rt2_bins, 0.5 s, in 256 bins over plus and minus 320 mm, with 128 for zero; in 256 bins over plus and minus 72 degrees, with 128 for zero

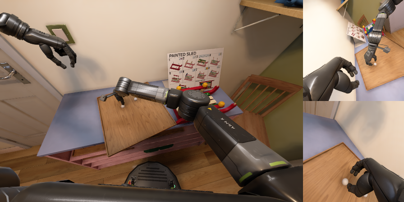R 494 228 67, -1 -1 -100, 77 64 -1, 30, tips 15 24 124, 23 69 125, 6 70 126, -10 40 66, -21 39 60. L 476 400 336, -1 0 -100, -58 82 0, 16, tips 15 -31 125, 24 -62 126, 7 -62 125, -10 -40 66, -21 -39 60. Base. Head 3 49. Camera 89 9 582, 63 3 -78, 5 -100 0

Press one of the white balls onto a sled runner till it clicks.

0 128 128 126 128 128 128 175 128 128 128 128 128 128 128 128 128 128 128 128 128 128 128 128 128 128 128 128 128 212 128 128 128 128 128 128 128 128 128 128 128 128 128 128 128 128 128 128 128 128
